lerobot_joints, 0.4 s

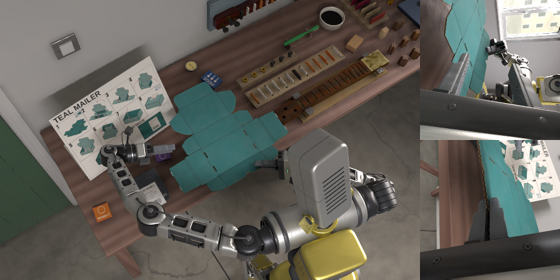R joints 15 30 -46 138 -145 42 -73, 335 52 101, 43 88 -21, 32 7 94, 3. L joints 89 60 -104 50 -4 106 -33, 466 338 174, -12 -98 -16, -34 -11 93, 55. Torso joints 332. Base. Camera -226 448 1638, 42 -15 -90, -33 -94 1
{"right_j1.pos": 14.5, "right_j2.pos": 30.4, "right_j3.pos": -45.7, "right_j4.pos": 137.9, "right_j5.pos": -145.4, "right_j6.pos": 42.2, "right_j7.pos": -72.6, "right_grip.pos": 2, "left_j1.pos": 89.4, "left_j2.pos": 59.7, "left_j3.pos": -103.6, "left_j4.pos": 49.6, "left_j5.pos": -3.8, "left_j6.pos": 105.6, "left_j7.pos": -33.2, "left_grip.pos": 50, "t1.pos": 332.3, "forward.pos": 0.0, "left.pos": 0.0, "turn_left.pos": 0.0}

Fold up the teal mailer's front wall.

{"right_j1.pos": 18.1, "right_j2.pos": 38.9, "right_j3.pos": -52.4, "right_j4.pos": 133.3, "right_j5.pos": -140.8, "right_j6.pos": 17.5, "right_j7.pos": -89.1, "right_grip.pos": 0, "left_j1.pos": 89.4, "left_j2.pos": 59.7, "left_j3.pos": -103.6, "left_j4.pos": 49.8, "left_j5.pos": -3.8, "left_j6.pos": 105.6, "left_j7.pos": -33.2, "left_grip.pos": 50, "t1.pos": 332.3, "forward.pos": 0.1, "left.pos": 0.0, "turn_left.pos": 0.0}
